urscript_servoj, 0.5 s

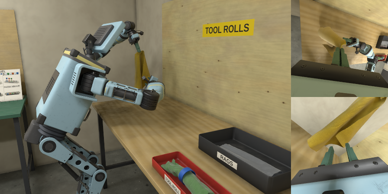R joints 101 34 -77 97 162 -19 -150, 565 42 197, 18 98 4, 44 -12 89, 38. L joints 149 32 -74 75 111 -101 48, 550 155 420, 21 -34 -92, -13 -94 32, 2. Torso joints 347. Base. Camera -194 -1521 501, 41 88 -24, 90 -43 -2
servoj([1.7584, 0.5951, -1.3468, 1.6886, 2.8246, -0.3352, -2.6241]) # right
rq_move(167) # right
servoj([2.6091, 0.5577, -1.2910, 1.3062, 1.9388, -1.7694, 0.8384]) # left
rq_move(249) # left
set_torso([0.347])
set_base([0.000, 0.000, 0.0000])

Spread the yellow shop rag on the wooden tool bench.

servoj([1.7341, 0.4759, -1.3050, 1.6620, 2.5665, -0.2749, -2.4008]) # right
servoj([2.6081, 0.5578, -1.2912, 1.3072, 1.9385, -1.7686, 0.8380]) # left
rq_move(254) # left
set_base([0.000, 0.000, 0.0004])
